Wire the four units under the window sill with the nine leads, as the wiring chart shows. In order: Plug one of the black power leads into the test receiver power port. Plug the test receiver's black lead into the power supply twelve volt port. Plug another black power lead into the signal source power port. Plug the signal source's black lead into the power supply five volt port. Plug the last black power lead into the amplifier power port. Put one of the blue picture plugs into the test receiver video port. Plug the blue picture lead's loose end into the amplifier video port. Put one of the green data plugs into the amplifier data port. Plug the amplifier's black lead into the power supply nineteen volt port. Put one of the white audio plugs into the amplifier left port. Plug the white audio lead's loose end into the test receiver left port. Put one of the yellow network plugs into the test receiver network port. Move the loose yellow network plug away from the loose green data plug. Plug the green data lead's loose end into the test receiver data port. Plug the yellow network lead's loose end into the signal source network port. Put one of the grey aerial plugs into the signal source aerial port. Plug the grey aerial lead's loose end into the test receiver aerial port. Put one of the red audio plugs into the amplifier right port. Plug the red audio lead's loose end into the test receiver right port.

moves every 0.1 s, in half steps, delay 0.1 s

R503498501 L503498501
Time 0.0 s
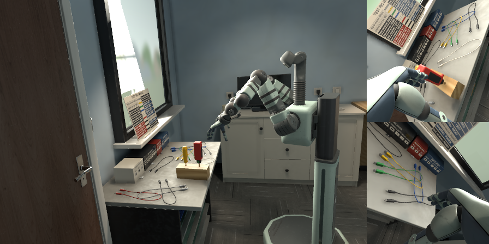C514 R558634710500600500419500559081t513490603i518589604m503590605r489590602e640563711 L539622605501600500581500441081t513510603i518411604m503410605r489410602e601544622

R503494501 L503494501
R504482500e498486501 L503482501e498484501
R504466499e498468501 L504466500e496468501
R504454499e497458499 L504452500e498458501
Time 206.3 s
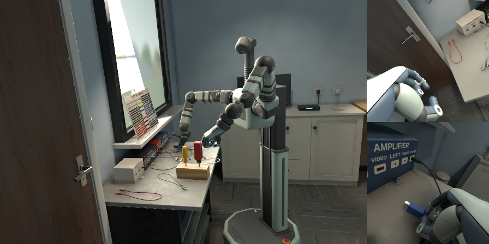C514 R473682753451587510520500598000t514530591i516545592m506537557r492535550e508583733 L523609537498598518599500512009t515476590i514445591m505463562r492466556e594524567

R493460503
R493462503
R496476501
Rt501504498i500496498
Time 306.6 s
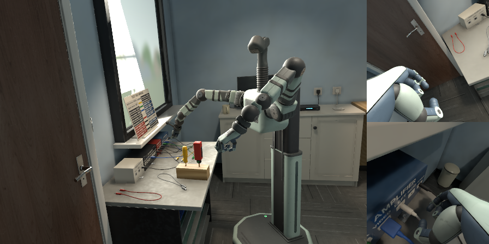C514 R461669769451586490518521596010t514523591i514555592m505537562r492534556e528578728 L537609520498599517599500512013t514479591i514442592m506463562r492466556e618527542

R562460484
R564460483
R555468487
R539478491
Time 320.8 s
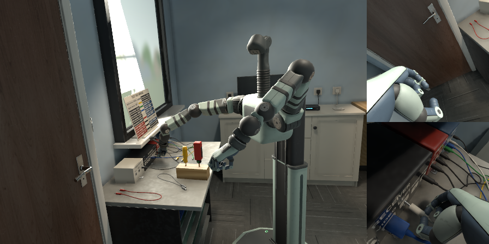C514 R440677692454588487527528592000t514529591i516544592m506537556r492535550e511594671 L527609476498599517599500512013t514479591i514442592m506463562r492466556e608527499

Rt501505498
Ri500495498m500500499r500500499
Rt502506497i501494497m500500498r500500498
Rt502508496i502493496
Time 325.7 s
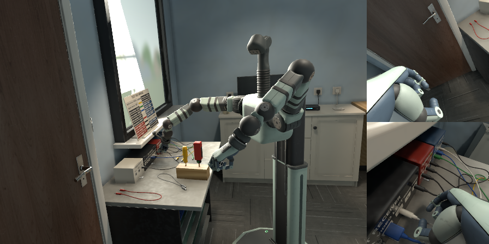C514 R445667691444582493531528591009t514524591i515555591m505536562r492534555e516583684 L527609476498599517599500512013t514479591i514442592m506463562r492466556e608527499

R564458483
R553464487
R539476491e512480514
R522488496e503484503
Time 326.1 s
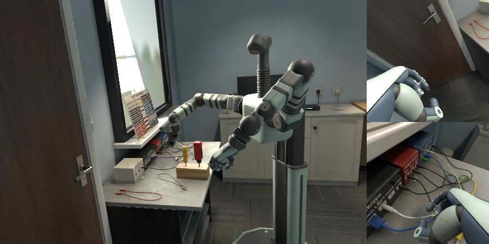C514 R457659688444582493530528591009t514524591i515555591m505536562r492534555e521580691 L527609477498599517599500512013t514479591i514442592m506463562r492466556e608527499

Re499490496
hold
hold
R486508503501498502500i500499500
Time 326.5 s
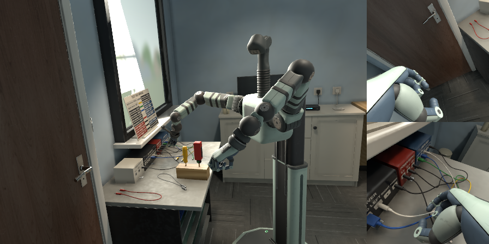C514 R459658688444583493531528591009t514524591i515555591m505536562r492534555e522577692 L527609476498599517599500512013t514479591i514442592m506463562r492466556e608527499

R470516506503496501500t500501499i500498499e481504473
R460522507504494500500t501504498i501495498m500500498r500501498e474504463
R456524509507494501500t500500499i500499500m500501500r500501500e474514461
R457524511507494501500t500503499i500497499m500500499r500500499
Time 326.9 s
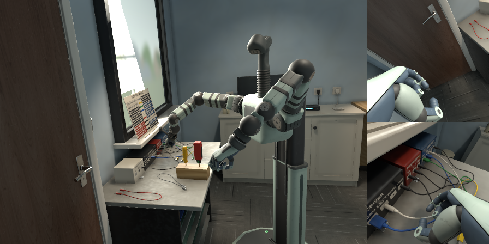C514 R453661689444582493528526592007t514525590i515553591m505536562r492534555e519578687 L527609476498599517599500512013t514479591i514442592m506463562r492466556e608527499

R459524510505494502500t500499501i500502501m500500501r500500501
R465522510505494502500
R473516509505494502500r500500501
R484508504
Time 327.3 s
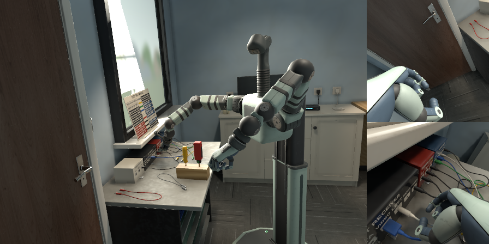C514 R443667691443582495524522595006t515526590i515553591m505536562r492534555e514583680 L527609476498599517599500512013t514479591i514442592m506463562r492466556e608527499

hold
hold
hold
R497510503
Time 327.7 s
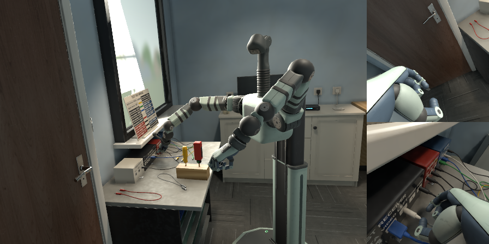C514 R441668692443582495522521595007t515525591i515554591m505536562r492534555e513584678 L527609476498599517599500512013t514479591i514442592m506463562r492466556e608527499

R491520504
R492520501
R494518502
R494516502
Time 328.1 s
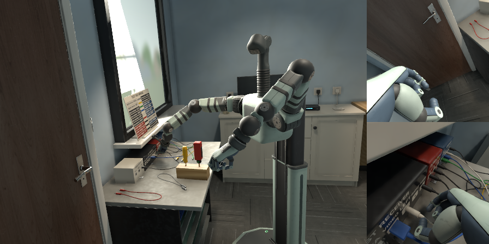C514 R439672692443582495522521595007t515525591i515554591m505536562r492534555e512587675 L527609476498599517599500512013t514479591i514442592m506463562r492466556e608527499

R496514501
hold
hold
hold
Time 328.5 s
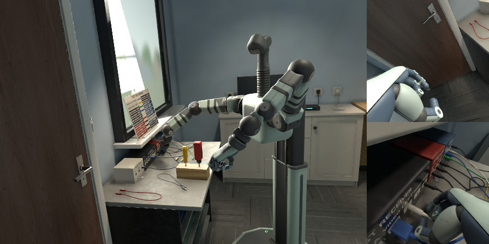C514 R438675692443582495522521595007t515525591i515554591m505536562r492534555e512590673 L527609476498599517599500512013t514479591i514442592m506463562r492466556e608527499

R503498501t500504500i500497500
Rt500505500i500496500
Rt500505500i500495500
Ri500495500
Rt500502500i501495500
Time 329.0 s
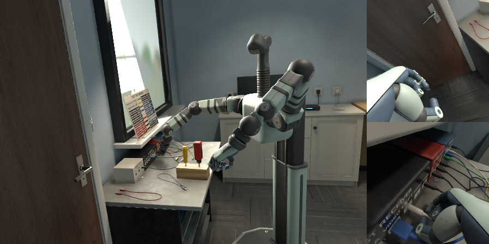C514 R438675692443582495522521595000t515530591i515550591m505536562r492534555e512590673 L527609476498599517599500512013t514479591i514442592m506463562r492466556e608527499

Rt500502500i501495500
Rt500498500i500499500
Rt500502498i500497498
Rt501505497i501494497m500500498r500500497
Rt500507497i501494497m500500497
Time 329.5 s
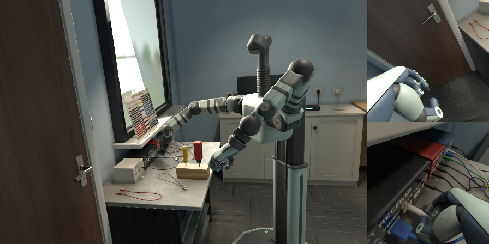C514 R438675692443582495522521595000t515530591i516546592m505536562r492534555e512590673 L527609476498599517599500512013t514479591i514442592m506463562r492466556e608527499

hold
Rm500500497r500500498
Rt501506497r500500498
Ri501494497m500500497r500500498
Rr500500498
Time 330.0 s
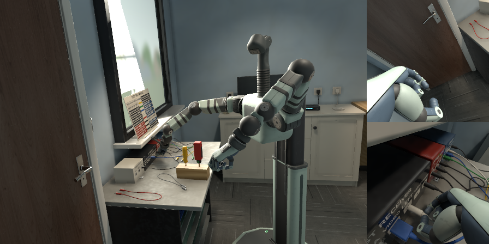C514 R438675692443582495522521595000t515531590i516546592m505537558r492534551e512590673 L527609476498599517599500512013t514479591i514442592m506463562r492466556e608527499

hold
Rm500500498r500500498
hold
hold
Rm500501498r500501499
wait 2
R500498500t501508496i502492496r500501499
R496496500t501510495i502491495
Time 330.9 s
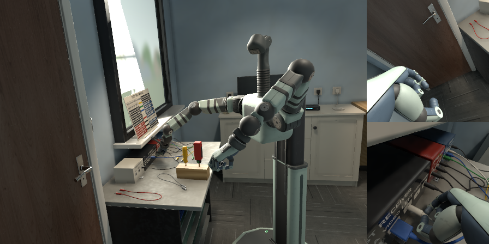C514 R438675692443582495522521595000t515531590i516546592m505538553r492535548e512590673 L527609476498599517599500512013t514479591i514442592m506463562r492466556e608527499

R491494499
R485494500i500490494
R483494500
R483494500
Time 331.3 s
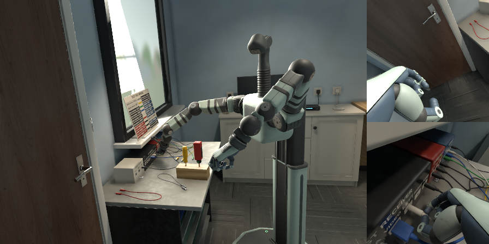C514 R438675693443582495523521595000t514532590i516546592m505538553r492536547e511591671 L527609476498599517599500512013t514479591i514442592m506463562r492466556e608527499

R481494501
hold
hold
hold
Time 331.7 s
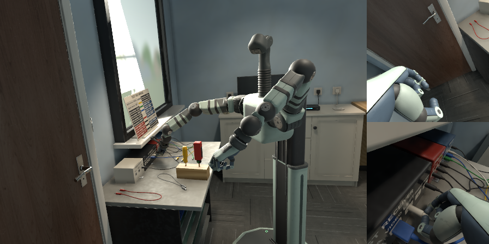C514 R437675693444583495523521595000t514532590i516546592m505538553r492536547e511592670 L527609476498599517599500512013t514479591i514442592m506463562r492466556e607527498

R491496499
R499498498
Rt501505497i501494496m500500502r500500502
R499498498t501498499i500502498m500499506r500498505
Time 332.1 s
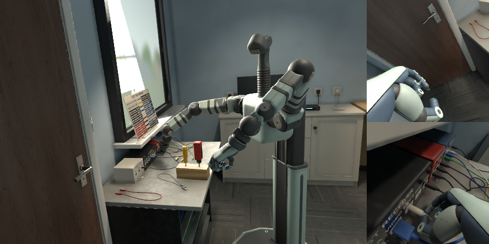C514 R437675692443582495522521595000t514532590i516546592m505538553r492536547e511591672 L527609476498599517599500512013t514479591i514442592m506463562r492466556e607527499

Rt501493501i499508500m500499507r500498506
Rt501492501i499508500m500500504r500499505
Ri499508501m500500502r500500504
R503498503t500497500i500503500m500500502
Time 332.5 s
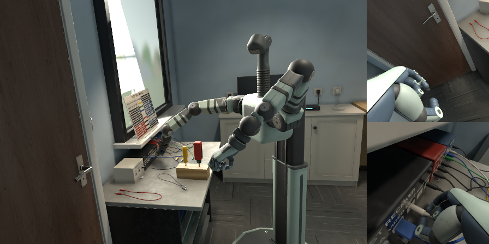C514 R437675692443582495522521595007t515526591i515553591m505537559r492534553e511591672 L527609476498599517599500512013t514479591i514442592m506463562r492466556e608527499

Rm500500503
Ri500499500
hold
R504496500
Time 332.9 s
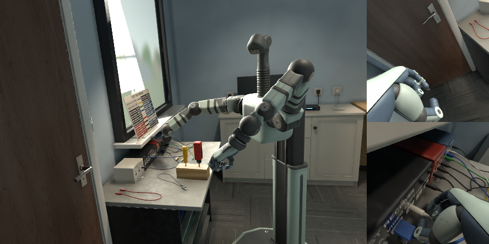C514 R437675692443582495522521595009t515524590i515555591m505537562r492534555e511591672 L527609476498599517599500512013t514479591i514442592m506463562r492466556e608527499

R513490499
R523482499
R530476499
R533474497
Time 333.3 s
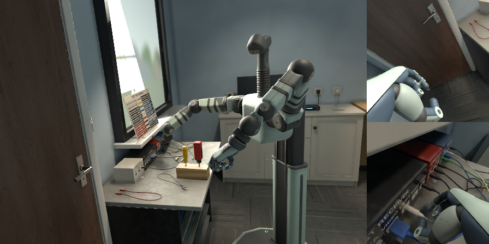C514 R441672692443582495522521595009t515524590i515555592m505537562r492534555e513586677 L527609476498599517599500512013t514479591i514442592m506463562r492466556e608527499

R542470492
R553464487
R561460484
R562458484
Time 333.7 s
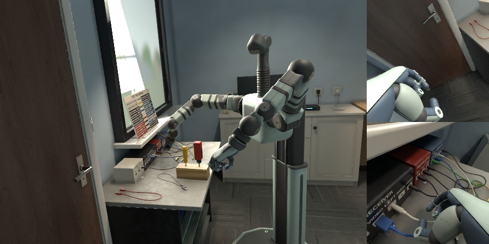C514 R452664689443582495522521595009t515524590i515555592m505537562r492534555e518579686 L527609476498599517599500512013t514479591i514442592m506463562r492466556e608527499

R553466487
R539474491
R520488496
R506496500
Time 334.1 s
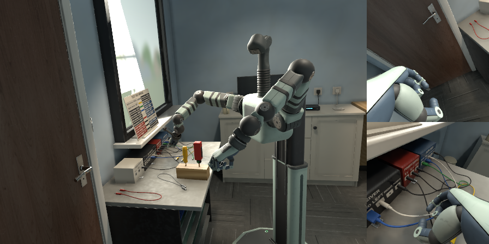C514 R460659687443582495522521595009t515524590i515555592m505537562r492534555e521576690 L527609476498599517599500512013t514479591i514442592m506463562r492466556e608527499

hold
hold
R512500502502482495500
R519504503504462488500
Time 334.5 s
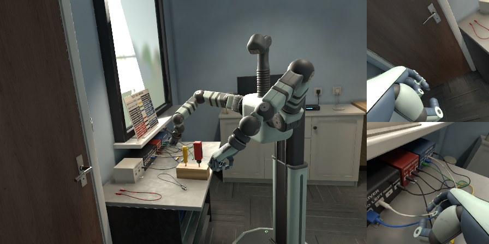C514 R461659687445583493517520596009t515524590i515555592m505537562r492534555e523575692 L527609476498599517599500512013t514479591i514442592m506463562r492466556e608527499

R521508509505450485500
R521510515507440484500
R519514516511436485500
R517516517514436486500
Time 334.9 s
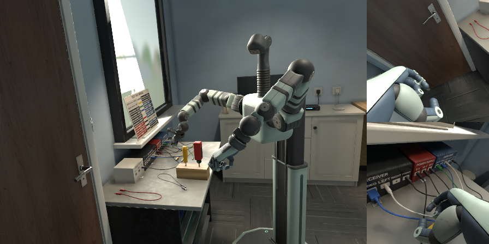C514 R465661689459589478483516597009t515524590i515555592m505537562r492534555e531576701 L527609476498599517599500512013t514479591i514442592m506463562r492466556e608527499

R515518516514434488500
R516518517515434490500
R516520517518436491500
R516522517519434493500
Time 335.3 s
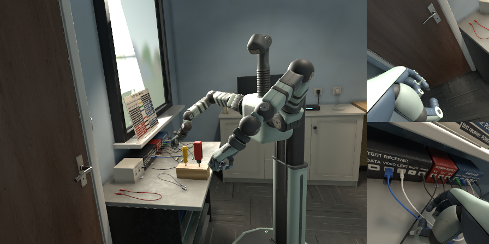C514 R470667693482595474435508575009t515524590i515555592m505537562r492534555e547583713 L527609477498599517599500512013t514479591i514442592m506463562r492466556e608527499

R516524517518434497500
R515526516519438499500
R513528512515452500500
R510526509512466502500
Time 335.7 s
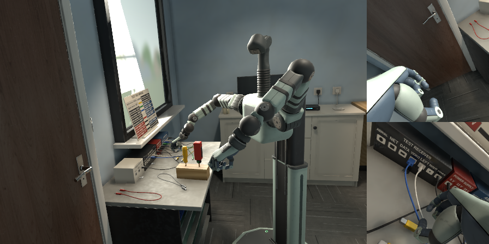C514 R473673696494598481409502541009t515524590i515555592m505537562r492534555e556589717 L527609477498599517599500512013t514479591i514442592m506463562r492466556e608527499

R507516506507482501500
R503504503
hold
hold
R503510486498500501500
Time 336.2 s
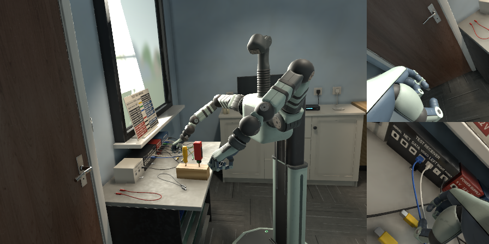C514 R473675697494599484406500533009t515524590i515555592m505537562r492534555e556590717 L527609476498599517599500512013t514479591i514442592m506463562r492466556e608527499

R500522472
R498524473
R499522481
R503520492
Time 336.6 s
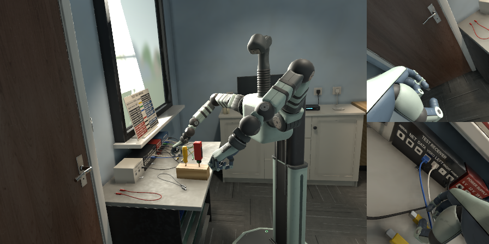C514 R473679693494598483406500533009t515524590i515555592m505537562r492534555e549586714 L527609477498599517599500512013t514479591i514442592m506463562r492466556e608527499

R504518499498498501500
R505520502
R504518505500500500500
R503510501
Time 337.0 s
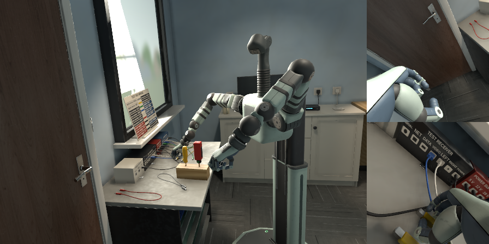C514 R473684692494598483405500532009t515524590i515555592m505537562r492534555e544585712 L527609477498599517599500512013t514479591i514442592m506463562r492466556e608527499

hold
hold
hold
Ri500501500
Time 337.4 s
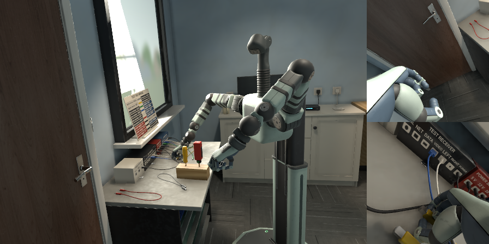C514 R473685692495598483405500533009t515524590i515555592m505537562r492534555e543585711 L527609476498599517599500512013t514479591i514442592m506463562r492466556e608527499

hold
Rt500501500i500499500
Rt500505500i501495500
hold
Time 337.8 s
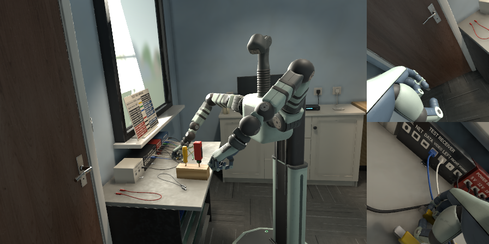C514 R473685692495598483405500533010t515524590i515555592m505537562r492534555e543585711 L527609477498599517599500512013t514479591i514442592m506463562r492466556e608527499

Ri501495500
Ri500495500
Rt500497500i500499500
Rt500500499i500497499m500500499
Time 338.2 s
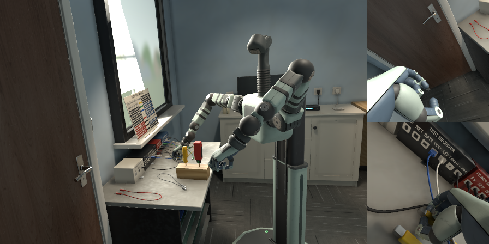C514 R473685692495598483405500533003t515528591i515550592m505537562r492534555e543585711 L527609477498599517599500512013t514479591i514442592m506463562r492466556e608527499

Rt500505498i501494497m500500497r500500497
Rt501506497
Ri501494497m500500497
Rt501505498m500500497r500500498
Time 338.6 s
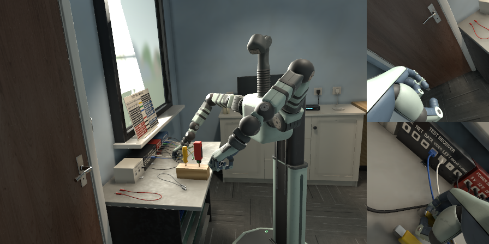C514 R473685692495598483405500533002t515528590i515548592m505537560r492534553e543585711 L527609477498599517599500512013t514479591i514442592m506463562r492466556e608527499

Rr500500498
Rm500500497r500500498
Rt500506498r500500498
hold
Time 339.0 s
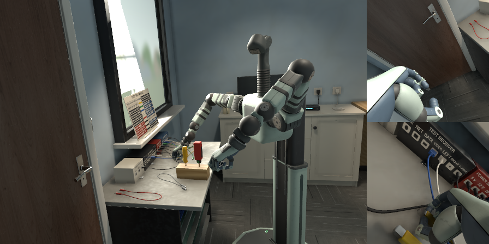C514 R473685692495598483405500533002t515528590i515548592m506537556r492534550e543585711 L527609477498599517599500512013t514479591i514442592m506463562r492466556e608527499

Rm500500498r500500498
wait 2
R500490500i501494497m500501498r500501499
R499482498
R497478488500504500500
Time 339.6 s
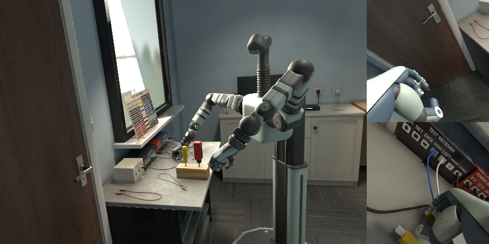C514 R473685692495598483405500533002t515528590i515548592m506537554r492534548e544585711 L527609476498599517599500512013t514479591i514442592m506463562r492466556e608527499

R494480479500506500500
R486482465500508500500r499501499
R481486458500510500500
R476494456500512500500
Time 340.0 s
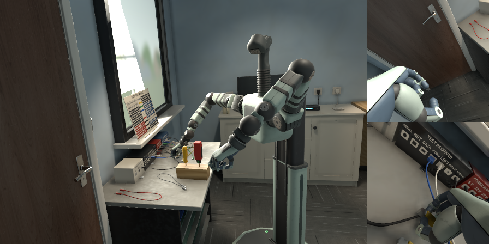C514 R471681688494598483407500537003t515528590i515548592m506538552r492535547e542583710 L527609477498599517599500512013t514479591i514442592m506463562r492466556e608527499

R471500455500512500500
R470502458500512500500
R471504460500514500500
R474504463500512500500
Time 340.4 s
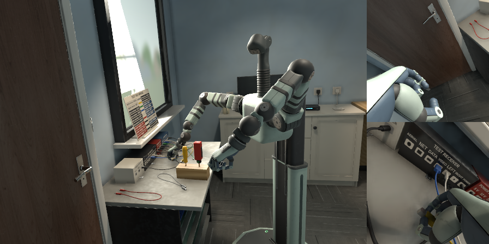C514 R463681677492598484411501546003t514528590i515548592m506538552r491536547e527581698 L527609476498599517599500512013t514479591i514442592m506463562r492466556e608527499

R480506467500508500500
R486508475
R488512481501502502500
R491512484
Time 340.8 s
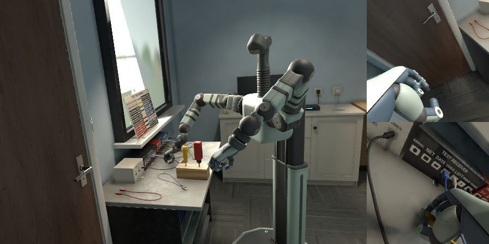C514 R459682671491598484414501551003t514528590i515548592m506538552r491536547e522582693 L527609476498599517599500512013t514479591i514442592m506463562r492466556e608527499

R493512488t501505498i501495498
R497508493t500502499i500498499
Rt500499500i500501500
hold
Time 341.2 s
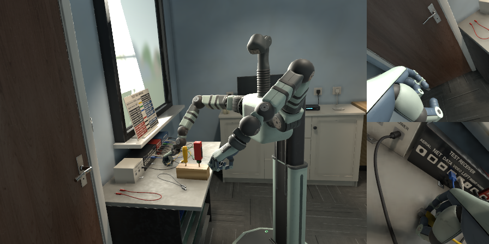C514 R457685668491598484414500551003t515528590i515549592m506538552r491536547e519584689 L527609476498599517599500512013t514479591i514442592m506463562r492466556e608527499

Rt500499500i500501500
R500498500t500499500i500501500
Rt500497500i500503500
Rt500494500i499507499m500499502r500499502
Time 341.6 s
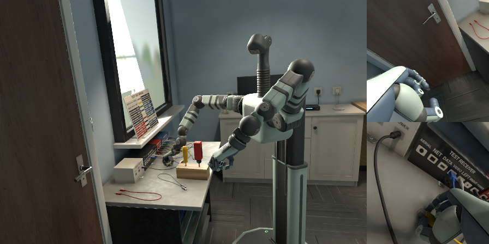C514 R457685668491598484414500551005t514526590i515550592m506538552r491536547e519584689 L527609476498599517599500512013t514479591i514442592m506463562r492466556e608527499

Rt500495500m500499505r501498505
Rt500498500r501498506
Ri500501500m500500505r500499505
Rm500500505r500500504
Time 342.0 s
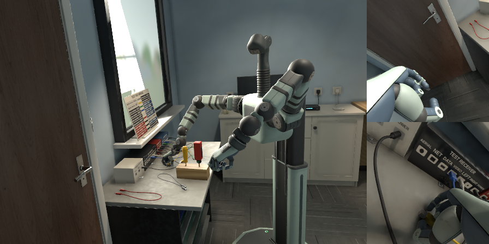C514 R457685668491598484414500551013t514521590i514557591m506537556r492534551e519584689 L527609476498599517599500512013t514479591i514442592m506463562r492466556e608527499

Rm500500505
R503488501e502498506
R503476501e510494513
R509472512493502503500e522494532
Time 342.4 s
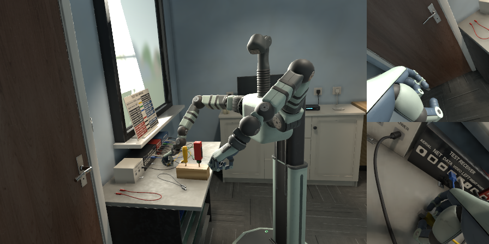C514 R457684668491598484414500551012t514522590i514557591m506537562r492534555e521583690 L527609476498599517599500512013t514479591i514442592m506463562r492466556e608527499

R516478524482502509500t500501500i500499500e540498551
R520482535475500514500e556504564
R525486540473500517500t500504499i500496499m500500498r500500499
R524488538471500518500t500501500i500500501m499500500r500500501
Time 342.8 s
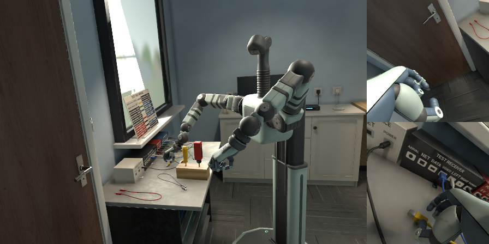C514 R460680672485595474414501552011t514523590i514556591m506537562r492534555e529583700 L527609476498599517599500512013t514479591i514442592m506463562r492466556e608528499

R522492534474500517500t500502499i500498499r500499500
R513492521485500510500t500499501i500500501m500500501r500500501
Rt500500501
R502498499498500501500
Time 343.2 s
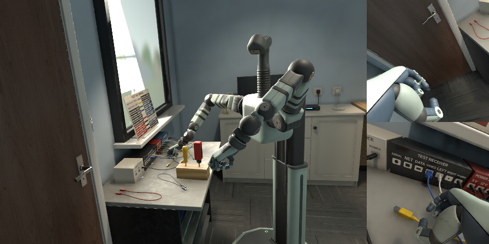C514 R463677679474587458414500552008t514525590i515554591m505537562r492534555e541586710 L527609477498599517599500512013t514479591i514442592m506463562r492466556e608527499

hold
R502500499
R498508494500494500500
R493516488500488500500
